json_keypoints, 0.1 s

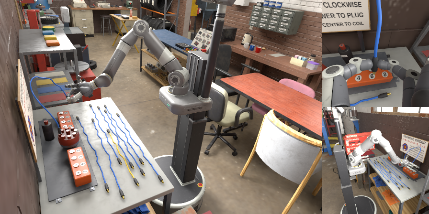R 756 -196 196, 91 -7 -42, -9 -100 -3, 8, tips 0 -18 156, 30 125 157, 0 14 159, -30 126 156. Base. Camera 764 1181 904, -39 -77 -50, -91 41 7
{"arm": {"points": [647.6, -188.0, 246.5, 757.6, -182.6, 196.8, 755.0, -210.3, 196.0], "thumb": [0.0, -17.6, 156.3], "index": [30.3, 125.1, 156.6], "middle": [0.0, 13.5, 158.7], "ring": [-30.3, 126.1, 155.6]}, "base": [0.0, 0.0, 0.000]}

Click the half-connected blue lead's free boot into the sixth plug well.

{"arm": {"points": [659.7, -168.2, 198.5, 773.7, -179.8, 161.5, 769.9, -199.4, 161.2], "thumb": [0.0, -5.3, 149.4], "index": [30.3, 128.2, 153.3], "middle": [0.0, -8.5, 145.3], "ring": [-30.3, 125.6, 155.9]}}
